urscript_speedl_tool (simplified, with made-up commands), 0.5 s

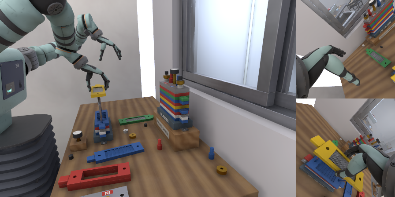R -231 172 775, 0 100 1, 96 -1 27, 52, tips 12 6 105, 20 71 106, 6 71 105. L -200 54 949, 0 100 0, -97 0 -25, 81, tips 13 10 103, 18 -89 104, 3 -90 105. Base. Camera 1180, -1 28 96, 100 5 0

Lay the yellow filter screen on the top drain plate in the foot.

right: speedl(in_tool([0.000, 0.000, 0.022, 0.00, 0.00, 0.00]), a=5)
right: rq_move(137)
right: set_thumb([0.000, -0.008, 0.002])
right: set_index([0.000, 0.003, 0.000])
right: set_middle([0.000, 0.004, 0.002])
left: speedl(in_tool([0.000, 0.000, 0.000, 0.00, 0.00, 0.00]), a=5)
left: rq_move(0)
left: set_thumb([0.000, 0.000, 0.000])
left: set_index([0.000, 0.000, 0.000])
left: set_middle([0.000, 0.000, 0.000])
set_base([0.000, 0.000, 0.000])
